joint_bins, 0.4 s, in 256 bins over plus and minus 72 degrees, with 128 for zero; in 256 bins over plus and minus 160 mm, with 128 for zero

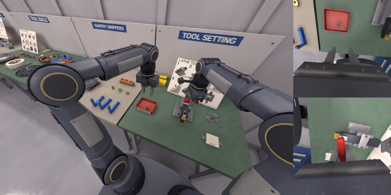R joints -43 33 -20 75 -7 82 100, 474 -41 206, 0 -1 -100, 96 29 0, 17. L joints -11 12 7 88 -20 87 20, 421 200 239, -1 0 -100, 1 -100 0, 38. Torso joints 462. Base. Camera 46 34 627, 63 29 -72, 41 -91 0

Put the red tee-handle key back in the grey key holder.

137 128 125 118 128 134 122 1 128 128 128 128 128 128 128 88 128 128 128 128
